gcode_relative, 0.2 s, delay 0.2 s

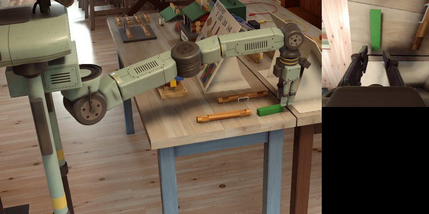R 928 93 56, -2 15 -99, -8 99 15, 38. Base. Camera 227 -1412 852, 15 88 -45, 98 -20 -7

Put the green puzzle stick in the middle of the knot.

G91 G1 X0.4 Y2.7 Z-13.1 A-0.7 B0.0 C0.0 S37.8
